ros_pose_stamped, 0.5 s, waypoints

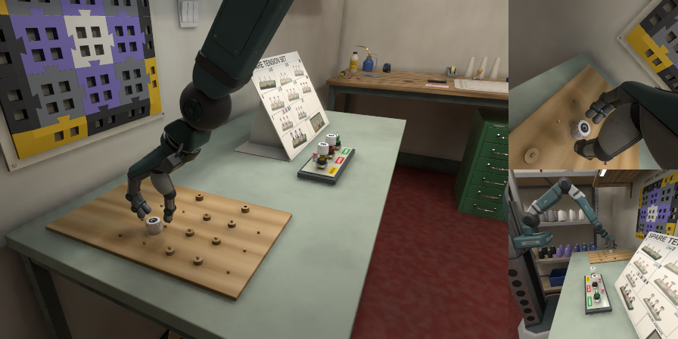R 665 -15 53, 0 0 -100, 100 -5 0, 38, tips 15 20 125, 24 73 126, 7 73 125. Base. Camera 316 395 375, 32 -85 -42, -93 -36 0
pose: {position: {x: 0.6650, y: -0.0155, z: 0.0525}, orientation: {x: 0.723, y: 0.691, z: -0.002, w: 0.000}}
gripper: {position: 0.0379}
thumb: {thumb_x: 0.0153, thumb_y: 0.0204, thumb_z: 0.1246}
index: {index_x: 0.0237, index_y: 0.0731, index_z: 0.1257}
middle: {middle_x: 0.0066, middle_y: 0.0735, middle_z: 0.1251}
base: {forward: 0.0000, left: 0.0000, turn_left: 0.000}

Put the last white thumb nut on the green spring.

pose: {position: {x: 0.6733, y: -0.0162, z: 0.0247}, orientation: {x: 0.724, y: 0.690, z: -0.002, w: 0.001}}
thumb: {thumb_x: 0.0155, thumb_y: 0.0203, thumb_z: 0.1246}
index: {index_x: 0.0236, index_y: 0.0732, index_z: 0.1257}
middle: {middle_x: 0.0065, middle_y: 0.0735, middle_z: 0.1250}
